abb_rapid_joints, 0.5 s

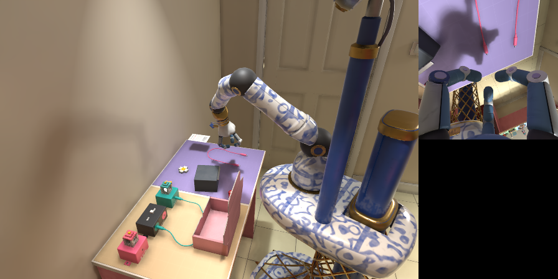R joints -31 48 -44 101 18 49 99, 503 -74 148, -13 -28 -95, -40 -86 31, 26, tips 0 -21 133, 18 11 133, -18 11 133. Torso joints 573. Base. Camera -244 846 892, 61 -61 -51, -73 -69 -4
MoveAbsJ [-31.1,47.6,-43.5,101.0,18.4,49.3,98.6], vmax, fine, tool0;
g_MoveTo 26.2;
Set_thumb [0.0,-21.1,132.5];
Set_index [18.0,10.6,132.7];
Set_middle [-18.4,10.9,132.6];
Set_torso [572.9];
Set_base [0.0,0.0,0.0];

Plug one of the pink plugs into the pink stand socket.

MoveAbsJ [-18.3,58.1,-45.9,87.5,28.1,61.2,115.6], vmax, fine, tool0;
g_MoveTo 26.7;
Set_thumb [0.0,-21.7,132.8];
Set_index [18.3,11.1,132.7];
Set_middle [-18.7,11.0,132.7];
